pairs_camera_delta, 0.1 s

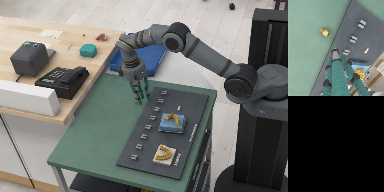R -2 13 1769, 24 75 62, 67 -59 46, 32. Base. Camera 1255, -9 -74 -66

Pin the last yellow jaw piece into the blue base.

position x=-16 y=-11 z=+19 rotation rx=+5.0 ry=+17.6 rz=+13.5 | base forward=+0 left=+0 turn_left=+0.0
